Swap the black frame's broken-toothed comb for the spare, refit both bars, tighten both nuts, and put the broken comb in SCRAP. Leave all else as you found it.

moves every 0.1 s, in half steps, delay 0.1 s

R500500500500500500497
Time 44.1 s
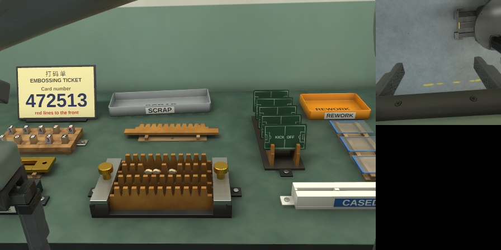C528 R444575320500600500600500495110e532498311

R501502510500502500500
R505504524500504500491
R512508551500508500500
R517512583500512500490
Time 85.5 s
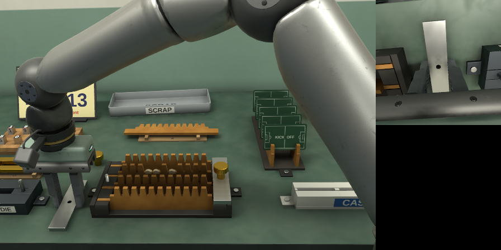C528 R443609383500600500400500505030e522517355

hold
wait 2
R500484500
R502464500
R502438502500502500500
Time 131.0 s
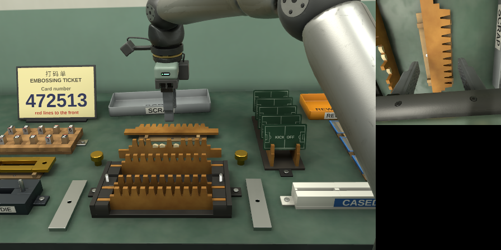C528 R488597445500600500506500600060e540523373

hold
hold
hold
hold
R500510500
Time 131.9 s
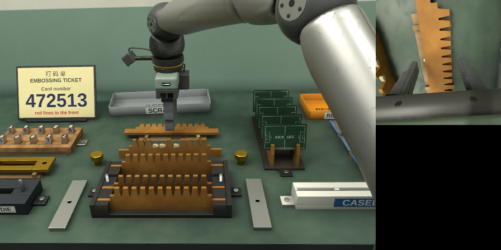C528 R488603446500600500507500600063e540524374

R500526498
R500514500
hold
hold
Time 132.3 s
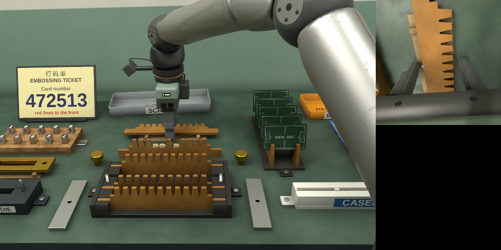C528 R488607446500600500507500600063e540526375

R500498500500498500460
R500500500500498500460
R500500500500500500460
R500500500500502500490
R500500500500500500490
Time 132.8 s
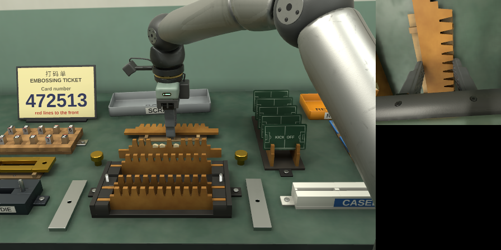C528 R488607446500600500506500600044e540526375

R500500500502500500490
hold
R500500500500500500500
hold
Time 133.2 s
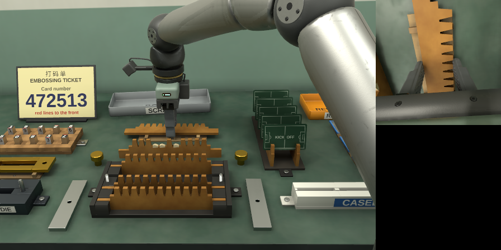C528 R488607446500600501507499600044e540525375

hold
hold
R500482500
R500462500
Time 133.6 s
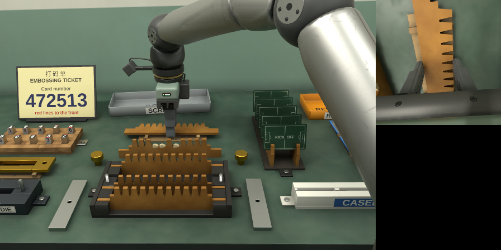C528 R488607446500600500506500600044e540526375

R500438496500502500500
R499430490500506500500
R496444466500526500500
R493470438500550498500
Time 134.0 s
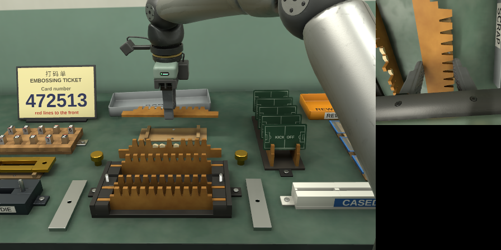C528 R488594444500600501511499599044e540522372

R489488405500576498500
R487496381500594500500
R488500371500602500500
R488500371498606500500
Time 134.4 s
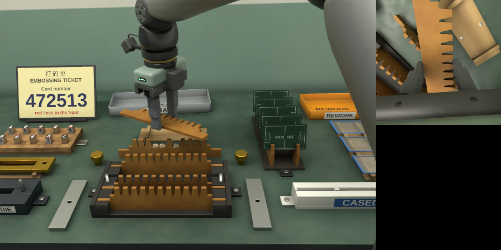C528 R485592422500600501566499575044e541510357

R488500375498604502500
R489500384498594500500
R492510410498572500500
R493520440500548500500
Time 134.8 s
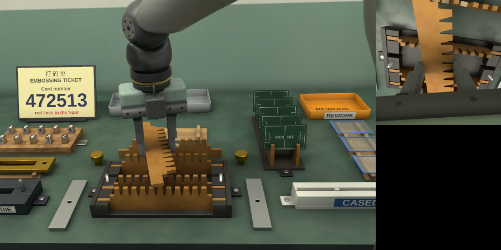C528 R483592395500600500599500512044e542500338

R497524472500526500500
R499522490
R500514500
hold
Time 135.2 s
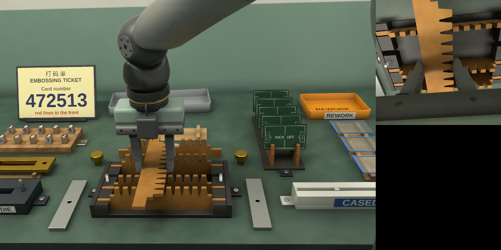C528 R482597390500600500600500495044e542499334

hold
hold
R500500500500500500520
hold
hold
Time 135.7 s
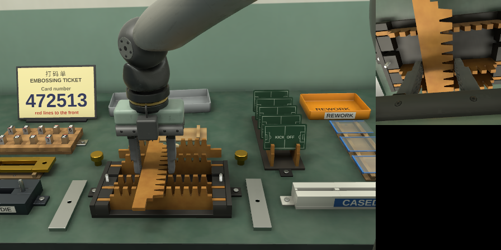C528 R482597390500600500600500495063e542499335

hold
R500500502501500506500
R498500502500500518500
R498500500502500534500
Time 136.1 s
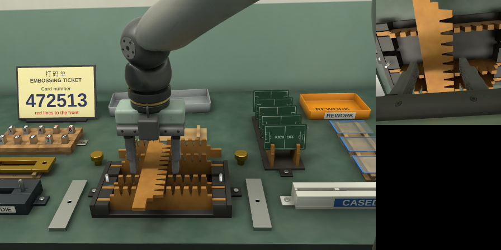C528 R482597390497600500600503495064e543499334

R494500499501500548500
R494498499502500554500
R492496499502500556500
R492494499502500556500
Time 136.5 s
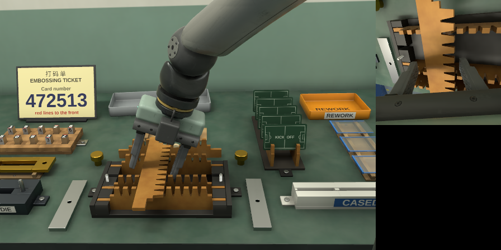C528 R481597390462592501592538496064e552495330

R490494501502500556500
R490492501504500554500
R492490503504500550500
R494490503503500542500
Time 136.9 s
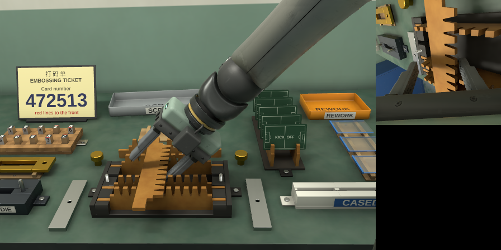C528 R479596390428570503569572496064e558495330

R494492503503500526500
hold
hold
hold
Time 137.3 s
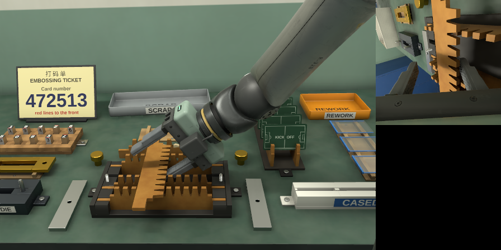C528 R478594390418557504557582498064e560496334

R504498500500500500481
R506496499500500500461
R506496499
R506496501500500500466
R506494501
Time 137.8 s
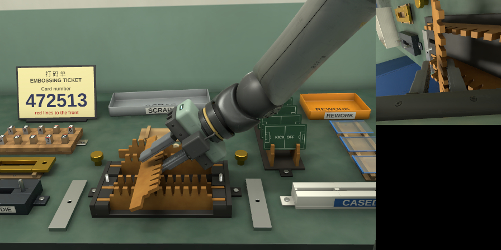C528 R479594390418557504557582498025e560495333

R502494500
hold
hold
hold
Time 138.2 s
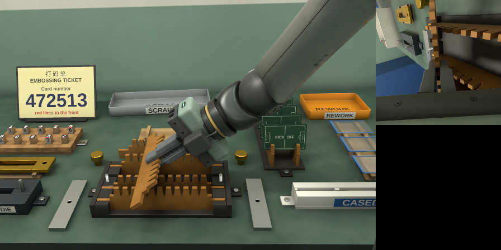C528 R480593390418557504557582498006e560495332

R500488500500498498500
R502478500499494494500
R502476498500482486500
R504480498501470476500
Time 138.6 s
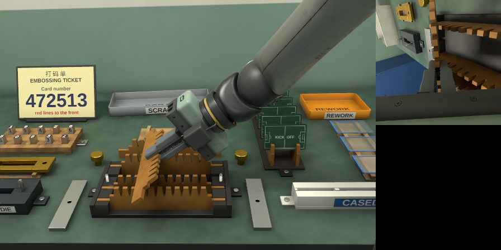C528 R480590390420560501560580500006e560495330

R506480497504456465500
R510482499509442457500
R512494503515434456500
R514504502520428460500
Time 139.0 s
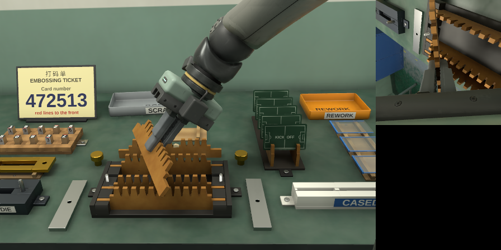C528 R482586390444580479574560529006e558495333

R513508505522426465500
R513508507527426469500
R511508509533424472500
R509506511536424478500
